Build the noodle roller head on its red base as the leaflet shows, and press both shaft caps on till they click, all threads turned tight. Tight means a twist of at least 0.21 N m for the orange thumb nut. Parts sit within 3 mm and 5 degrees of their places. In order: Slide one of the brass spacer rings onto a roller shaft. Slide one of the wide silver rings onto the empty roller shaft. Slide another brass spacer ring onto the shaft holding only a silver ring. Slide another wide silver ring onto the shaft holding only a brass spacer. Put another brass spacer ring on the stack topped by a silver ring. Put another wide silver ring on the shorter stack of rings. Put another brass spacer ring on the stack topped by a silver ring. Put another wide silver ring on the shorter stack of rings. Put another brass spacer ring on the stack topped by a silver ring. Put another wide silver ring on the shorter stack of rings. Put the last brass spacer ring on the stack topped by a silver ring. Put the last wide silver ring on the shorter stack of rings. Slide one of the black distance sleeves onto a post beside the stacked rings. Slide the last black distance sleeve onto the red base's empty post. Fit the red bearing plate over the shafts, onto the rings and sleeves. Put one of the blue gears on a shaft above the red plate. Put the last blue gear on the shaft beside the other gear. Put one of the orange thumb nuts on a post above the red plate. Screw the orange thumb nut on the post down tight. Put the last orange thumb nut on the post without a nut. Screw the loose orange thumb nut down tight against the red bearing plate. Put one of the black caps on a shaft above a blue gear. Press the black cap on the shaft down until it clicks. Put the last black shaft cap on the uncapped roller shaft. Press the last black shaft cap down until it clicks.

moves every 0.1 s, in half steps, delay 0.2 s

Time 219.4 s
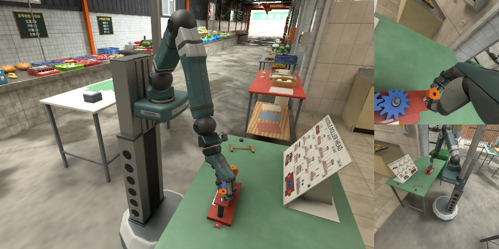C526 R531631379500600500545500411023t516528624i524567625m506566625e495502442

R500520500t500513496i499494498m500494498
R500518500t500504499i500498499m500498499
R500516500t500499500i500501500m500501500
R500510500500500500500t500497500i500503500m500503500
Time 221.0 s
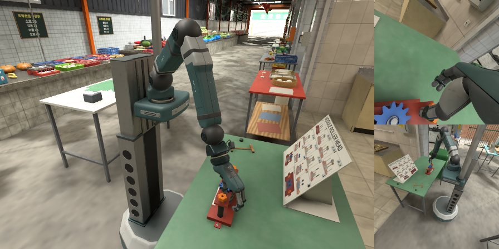C526 R539637373500600501547501412047t522512625i524575625m507574625e499509437

R481500482500504500500t490509499
R475500494500504500500t490502499
R475502504500504500500t493498500
R478502510t496495500
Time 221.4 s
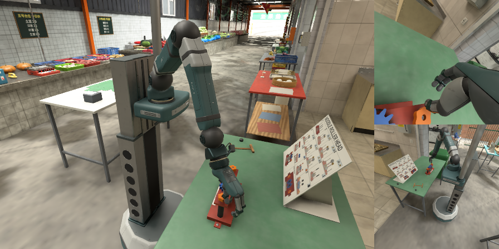C526 R535637369500600501544501410031t514528623i524575625m507574625e498510435

R483502517t498493501
R490502525t501492501
R499500526500498500500t503489502
R512500526500496500500t505489502
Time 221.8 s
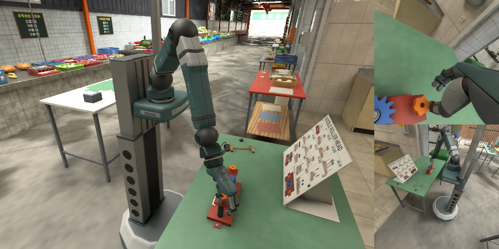C526 R531637371500600501543501410032t508527623i524575625m507574625e496508436

R521502520500496500500t508491502
R526502513500496500500t511496501
R529500499500496500500t513502501
R527500486t510507500
